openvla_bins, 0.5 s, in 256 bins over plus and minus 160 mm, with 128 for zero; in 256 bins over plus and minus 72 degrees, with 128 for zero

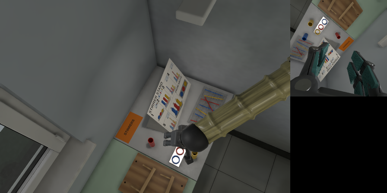R 117 177 927, -16 22 96, -98 -14 -13, 56. Base. Camera 1467, -13 -45 -88

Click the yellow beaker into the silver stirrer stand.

129 158 180 79 119 148 129 128 128 128
